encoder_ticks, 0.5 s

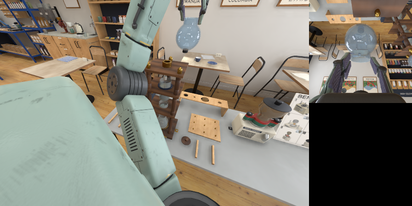R joints -75 110 29 78 -72 -113 156, 651 339 604, 66 30 -69, -41 91 0, 54. Torso joints 618. Base. Head 48 42. Camera 212 62 615, 50 55 -67, 74 -67 0
1200,3304,2375,2930,1227,765,3824,54,618,0,0,2048,2591,2524

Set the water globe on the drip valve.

1143,3321,2397,2941,1164,780,3809,48,618,0,0,2048,2589,2524
